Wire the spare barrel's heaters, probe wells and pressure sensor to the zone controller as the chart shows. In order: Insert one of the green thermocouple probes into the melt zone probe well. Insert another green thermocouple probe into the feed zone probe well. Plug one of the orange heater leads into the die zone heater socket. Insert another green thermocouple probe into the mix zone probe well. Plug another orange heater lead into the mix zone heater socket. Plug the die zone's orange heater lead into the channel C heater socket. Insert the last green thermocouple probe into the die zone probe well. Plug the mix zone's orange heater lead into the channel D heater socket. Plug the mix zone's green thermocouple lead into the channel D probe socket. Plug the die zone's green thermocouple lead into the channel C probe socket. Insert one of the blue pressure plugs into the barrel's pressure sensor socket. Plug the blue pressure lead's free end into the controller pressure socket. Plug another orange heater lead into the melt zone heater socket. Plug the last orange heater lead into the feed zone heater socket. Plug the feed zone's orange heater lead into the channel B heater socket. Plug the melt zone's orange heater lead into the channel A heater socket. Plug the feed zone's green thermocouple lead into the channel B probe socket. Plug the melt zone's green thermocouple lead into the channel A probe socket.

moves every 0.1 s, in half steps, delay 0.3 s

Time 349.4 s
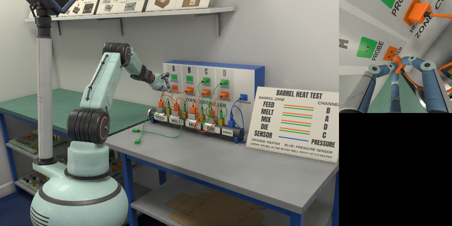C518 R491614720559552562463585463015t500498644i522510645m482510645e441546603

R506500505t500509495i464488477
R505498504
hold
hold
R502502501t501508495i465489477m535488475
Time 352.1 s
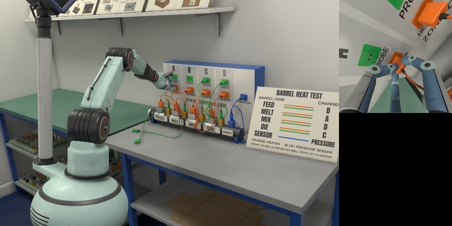C518 R495614725559552562463585464015t500500642i522510645m481510645e443551605

Rt500496500i504502500m497502500
Rt500472502i514510501m487509500
Rt500469502i512509501m485510500
Rt500477502i506506501m491506500
Rt500491502i498500501m500500501
Rt500493503i494497500m505497500
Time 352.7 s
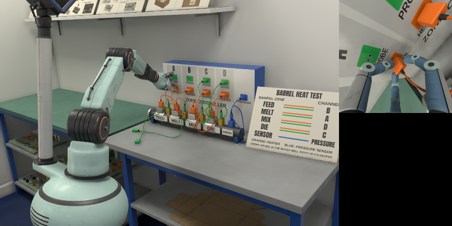C518 R496614725559552562463585464049t500476644i533518646m469517646e443552606

Rt500492503i494497500m505497500
R502500504499500502500t500491503
Rt500490503
Rt500489504
R503500503500500500500t500488504
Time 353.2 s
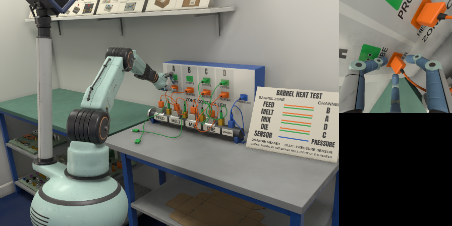C518 R495614725559552562463585464048t500472645i530517647m470517646e443551605

Rt500487504
Rt500486504
Rt500485503
R498496499t500485503
R491488492t500484503
R478476476t500486503
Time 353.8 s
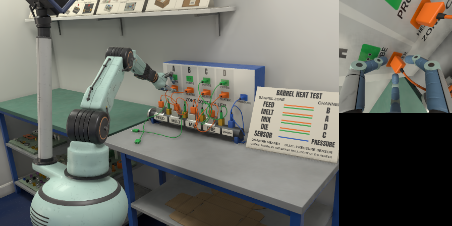C518 R495614724559552562463585464047t500471646i528516646m471516646e442551605

R464466462t500497501i499499500m501500500
R449464443499504504500t500513497i494496498m506497498
R439472430498510512500t500521494i486492495m513493495
R436484421502526523500t500506498i497499500m503499500
R437496417507544532500t500499501i505503502m496502502
